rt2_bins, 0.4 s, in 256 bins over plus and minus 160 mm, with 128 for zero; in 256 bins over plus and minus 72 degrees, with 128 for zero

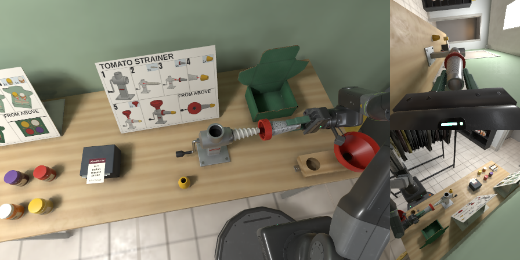R 470 -26 149, 0 100 1, 0 -1 100, 40. Base. Camera 188 325 844, 42 -4 -90, -17 -98 -3

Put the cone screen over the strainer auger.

0 129 168 128 128 128 129 254 128 128 128
